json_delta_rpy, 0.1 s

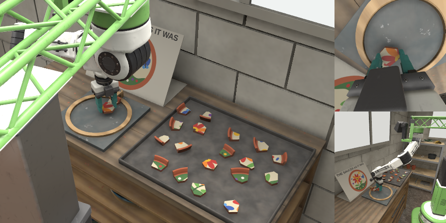R 664 259 898, 0 0 -100, -77 63 0, 50. Base. Camera -504 -438 1970, 72 27 -63, 36 -93 1

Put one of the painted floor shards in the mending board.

{"arm": {"position": {"x": 1.9, "y": -1.0, "z": -2.3}, "grip": 0.42}}
